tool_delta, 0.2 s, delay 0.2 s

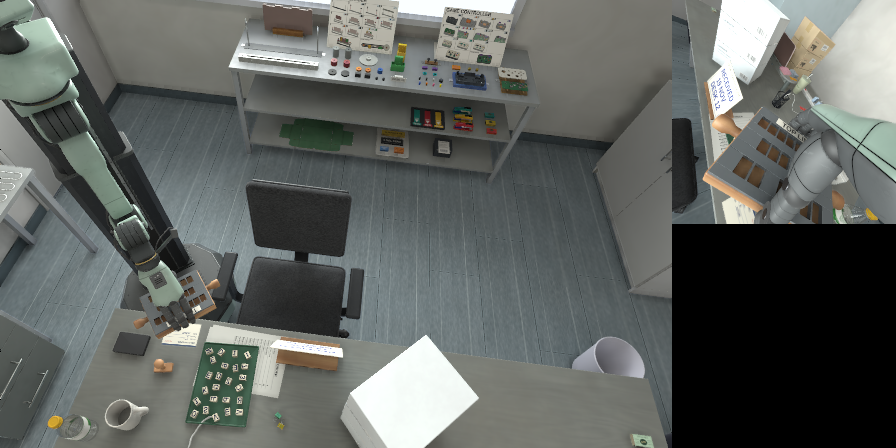R -413 1178 475, 0 100 0, 55 0 -83, 115, tips 20 -20 143, 27 132 145, 5 131 148, -16 131 143. Base. Camera 1500, 4 84 55, 100 -5 0

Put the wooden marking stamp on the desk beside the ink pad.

R447491535499499514500t496522504i499483505m500485502r500491502 B500500500
